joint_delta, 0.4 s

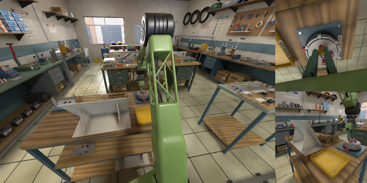R joints 14 31 104 0 45 -95, 789 -179 95, 0 -1 -100, 99 -14 1, 20. Torso joints 540. Base. Head -22 32. Camera 23 161 623, 78 -31 -54, -37 -93 0

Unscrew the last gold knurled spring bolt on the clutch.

R501500500504499111480 B500500500
